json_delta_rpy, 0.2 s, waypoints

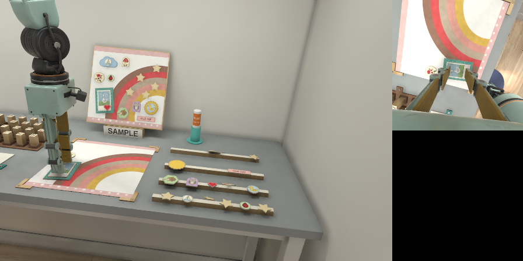R 471 -271 40, 0 0 -100, -99 -12 0, 51. Camera -198 -687 464, 92 3 -39, 6 -99 8

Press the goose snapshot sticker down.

{"arm": {"position": {"x": 3.5, "y": -15.6, "z": 27.0}, "rotation": {"roll": 0.0, "pitch": 0.0, "yaw": 1.0}, "grip": 0.41}}
